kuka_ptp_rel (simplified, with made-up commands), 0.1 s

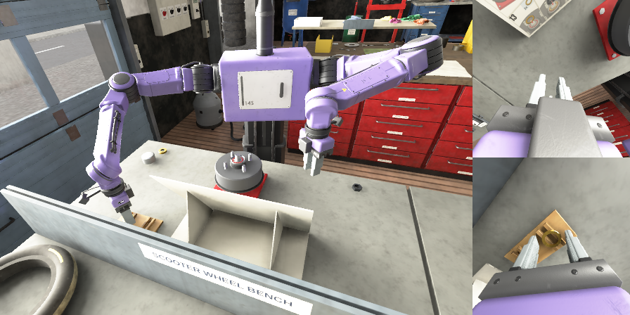R joints 107 71 48 86 -60 -77 -100, 492 -481 28, 0 0 -100, -73 -68 0, 53. L joints 121 45 63 120 -46 -91 33, 420 140 183, 0 0 -100, -88 -47 0, 25. Torso joints 822. Base. Camera 1030 -16 672, -80 -10 -59, -8 99 -7

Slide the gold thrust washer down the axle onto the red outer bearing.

R: PTP_REL {A1 0.01, A2 0.04, A3 -0.01, A4 0.04, A5 -0.06, A6 0.03, A7 0.01}
R: GRIP(13.2)
